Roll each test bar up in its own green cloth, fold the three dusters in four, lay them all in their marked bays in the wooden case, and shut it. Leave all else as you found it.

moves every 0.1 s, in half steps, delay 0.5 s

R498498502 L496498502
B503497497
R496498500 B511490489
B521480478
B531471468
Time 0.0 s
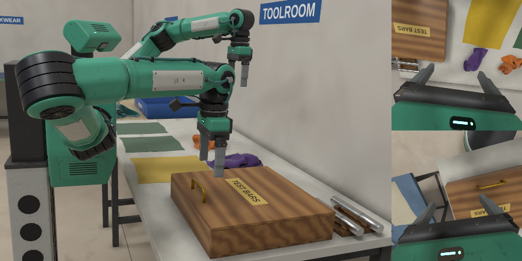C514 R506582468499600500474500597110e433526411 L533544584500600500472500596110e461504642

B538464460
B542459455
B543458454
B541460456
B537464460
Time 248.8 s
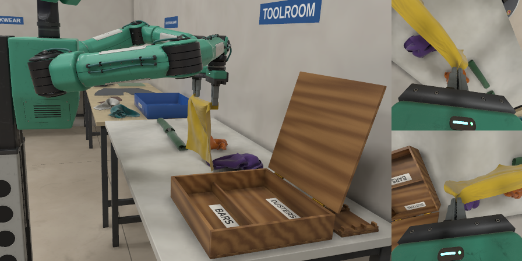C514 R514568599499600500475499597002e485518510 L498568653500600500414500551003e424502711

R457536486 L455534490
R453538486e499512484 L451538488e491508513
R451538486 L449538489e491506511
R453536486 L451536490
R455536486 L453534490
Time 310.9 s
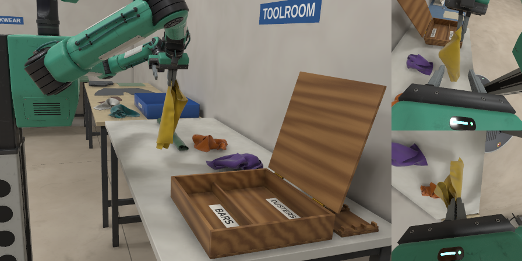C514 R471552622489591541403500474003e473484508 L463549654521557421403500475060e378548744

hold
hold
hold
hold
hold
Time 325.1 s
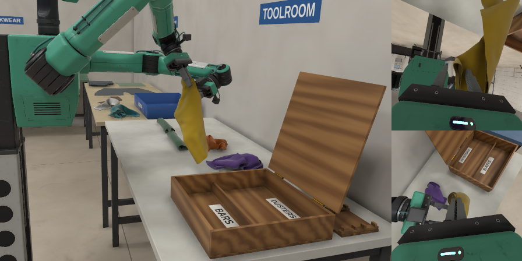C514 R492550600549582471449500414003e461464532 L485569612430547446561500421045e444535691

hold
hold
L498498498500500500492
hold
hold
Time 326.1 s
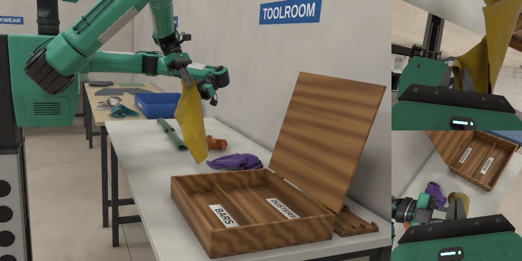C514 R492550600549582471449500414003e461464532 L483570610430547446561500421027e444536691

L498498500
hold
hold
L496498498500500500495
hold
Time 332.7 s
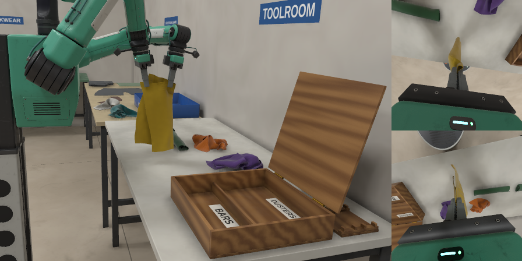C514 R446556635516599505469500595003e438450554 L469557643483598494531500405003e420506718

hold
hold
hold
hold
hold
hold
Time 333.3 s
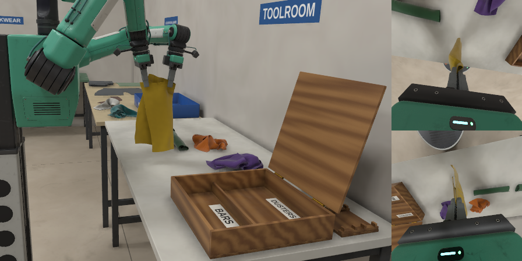C514 R446557635516599505469500595003e438450554 L469557643483598495531500405003e420506718

R496498496502500498500 L500496498501500494500
L502492498503500490500
L502490498505500486500
R494500497500500498500 L502490498507500483500
L504490498506500481500
R493500495500500498500 L504490498504500482500
R495500494502500498500 L504492500505500484500
L504492500505500488500
R493500495
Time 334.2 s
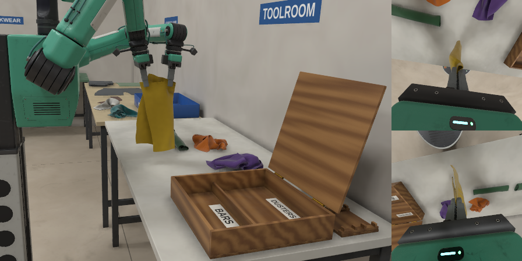C514 R445556635518598506469500595003e437450554 L470556643491600497531500405003e419505719

hold
hold
hold
R489500513 L497498514498500500500
R487502531498500502500 L493500533498500504500
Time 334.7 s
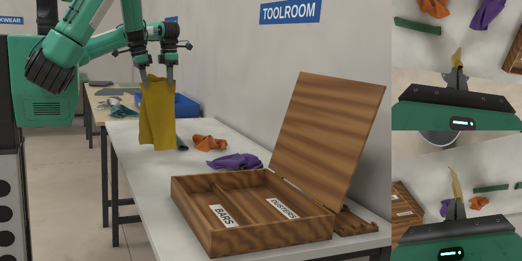C514 R445556635520598507470500595003e435449554 L470554643504600502530500405003e417502720

R482502548e524528540 L486502549499500506500
R481502556e528534544 L483504560499500506500
R481504560500500502500e517532551 L481506562497500508500
R479504562500500504500e505530554 L481506560497500510500
R481502558e512536549 L481506556497500510500
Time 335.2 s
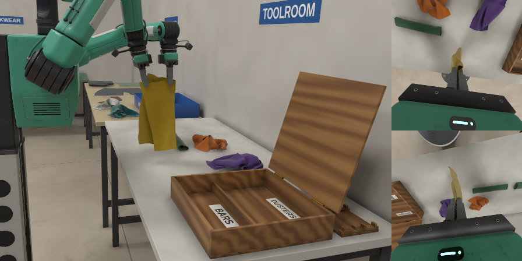C514 R445556637520598507470500595003e435449556 L470555645504600501530500405003e416503721

R484502550500500502500e526542542 L482506550499500508500
R489504535500500502500 L487508537499500508500
R494506521500500504500 L492510521499500508500
R496510504 L496514504501500506500
R499514490504500502500 L499518490504500504500
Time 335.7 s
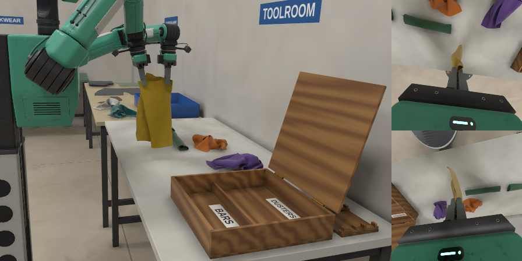C514 R441557653518598506470500595003e438456568 L465557661496600498530499405003e406507730

R502524478506500501500 L502524478506500501500
R505530469506500501500 L505530467506500501500e530498481
R509534465506500501500 L509532463506500501500
R509536461508500501500 L509532461506500501500
R508536455508500503500e516498474 L510534457508500501500
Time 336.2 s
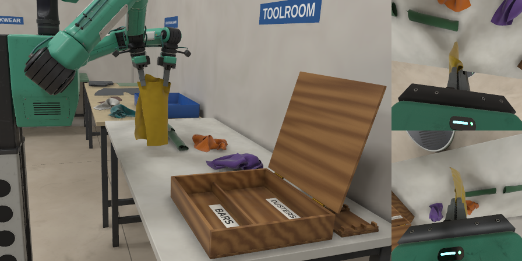C514 R439560660516599506470500595003e442462574 L463560668490599497530501405003e401510734

R512534451508500503500 L510534451508500501500
R513534443508500503500 L511536443508500503500
R513536439510500503500 L515538438510500503500
R514538436510500503500 L516538436510500503500
R515538438508500503500e508496473 L515538438508500501500
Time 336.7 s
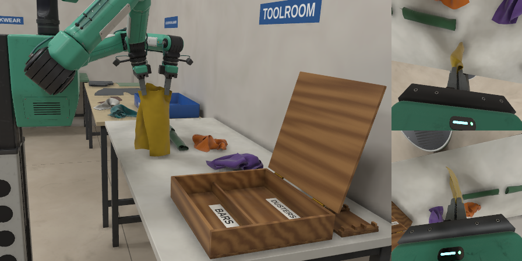C514 R441569652515598512470493595003e445462570 L465569660488599503530507405003e409510729

R513538443506500501500e502494482 L513536443508500501500
R511538445506500501500 L509538445506500501500
R511540447508500501500 L511538447506500501500
R511540447508500501500e505504493 L513540447506500501500
R511540447506500501500e527516484 L511540449506500501500
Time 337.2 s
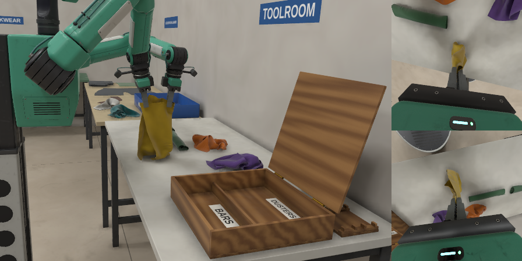C514 R445579637511597521470483594003e449460560 L469579645485598512530516406003e424512716

R511542447506500501500e557536463 L511540449506500501500
R511542449506500501500e583560438 L511540449506500501500
R511542449506500503500e597582415 L511542449508500501500
R512542451506500503500e596596401 L512542451508500501500
R512544451506500501500e585606396 L510542451506500501500
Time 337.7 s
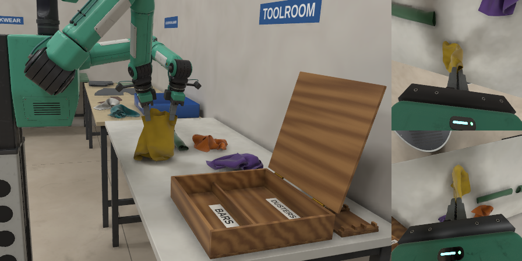C514 R449590623510596527470477593003e448459557 L473590630483597518530522407003e437517702

R510544453508500499500e571610395 L510540453506500501500
R508544453508500501500e555610393 L508542455506500501500
R510544455506502501500e539610394 L508542455506500501500
R510544455506500501500e523608396 L508544457506500501500
R510542457506500501500e511600397 L510540457506500501500
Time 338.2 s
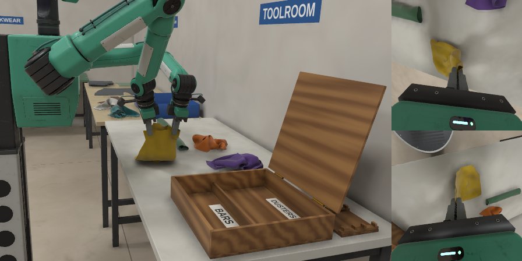C514 R452602609507594532471471591003e469475539 L476602617481595524529529409003e446523686

R510540457506500501500e497594404 L510538457506500501500
R508538457506500501500e487586403 L508538457506502501500
R508538457506500501500e477582404 L508538459506502501500
R508538457506500501500e468580412 L508536459506500501500
R508536459 L508534459
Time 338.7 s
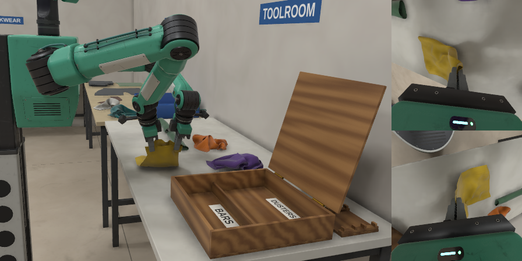C514 R455614597506592539471464589003e482505511 L479614605479593530529535411003e451531670

R509528461504500502500 L509528461502500500500
R507522465 L507524465502500500500
R505518467 L505518469
R505514469e459554441 L505514469
R505510471e459552445 L507510471
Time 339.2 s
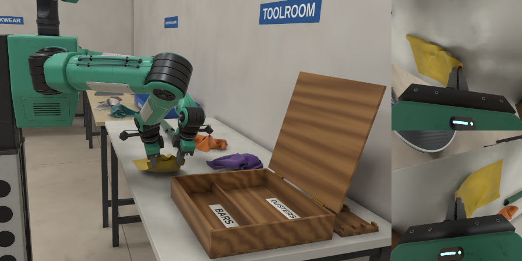C514 R458624585504590544472459587003e478528485 L482624593477591535528541413003e453540652

R505510469e473516464 L506508473
R504506480e484502483 L504504480
R501504488e487506485 L501504488
R499500494 L499500494
hold
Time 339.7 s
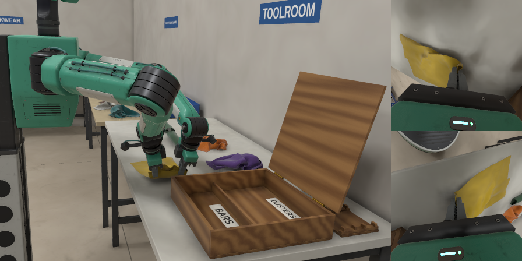C514 R461630576503589545473458586003e470536471 L485630584477590536528542413003e452546639

hold
hold
hold
hold
R496498504 L498498504
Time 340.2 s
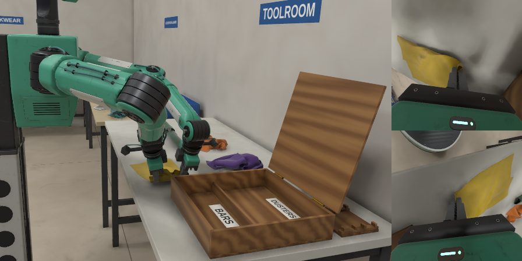C514 R462631571504589545472457586003e465539465 L486632579477590536528542413003e451548633

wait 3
R496500502500500500510 L498498500500500500510
hold
R498498502
L496498502
R498498500500500500513 L496498502500500500513
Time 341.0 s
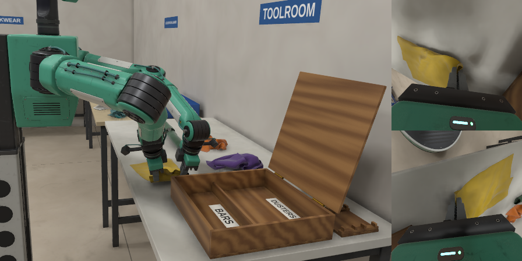C514 R462631572504589545472458586003e465539465 L486632580477590536528542413003e451548633

hold
hold
hold
R498492498500500498503 L498494500498500498503
R497480490 L498484500494502497500
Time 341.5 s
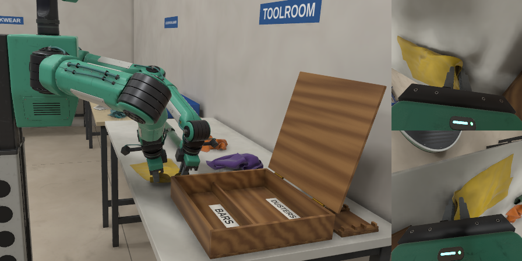C514 R462631572504589545472457586023e465539465 L486632579477590536527542413023e451548633

R496466480500500500503 L498472500489504493500
R495452468e455486450 L498460498483506491500
R495446466 L498454496477506490505
R496450472 L497452494477506490500
R499462484 L498458498479508492500
R499476494 L496464504483512493500
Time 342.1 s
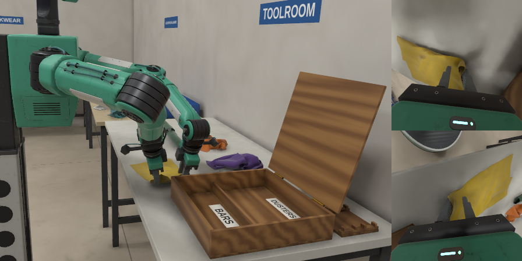C514 R462630571504589545472458586029e464538464 L486631579478591535527540413029e451547635

R498486500498496498503 L493468515490516495503
R498488500498492498500 L488468525492516497500
R496488502498488498500 L485468533492514497500
R496488502496486496500 L484468542492514497500
R498490502496484496500 L480470546492516497500
